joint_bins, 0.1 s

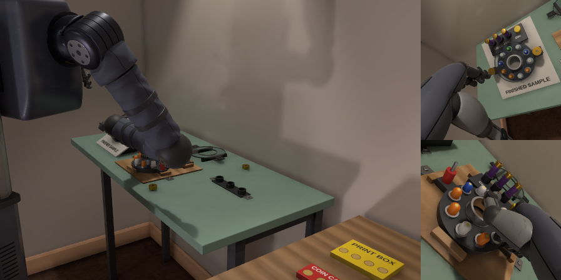R joints 26 23 -74 109 -15 -88 83, 440 -46 30, 16 -3 -99, 98 -15 16, 0, tips 55 91 68, 20 42 64, 5 40 63, -10 38 58, -24 37 54. L joints 40 81 -39 129 63 -65 38, 461 315 274, 1 0 -100, -99 17 -1, 96, tips 15 12 123, 21 -106 124, 4 -106 125, -13 -107 122, -28 -104 102. Torso joints 780. Base. Camera -576 -920 526, 82 49 -29, 52 -86 1

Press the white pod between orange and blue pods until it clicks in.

128 128 128 126 128 130 128 0 128 128 128 128 128 128 128 128 128 128 128 128 128 128 128 128 128 128 128 128 128 128 255 128 128 128 128 128 128 128 128 128 128 128 128 128 128 128 128 128 128 128
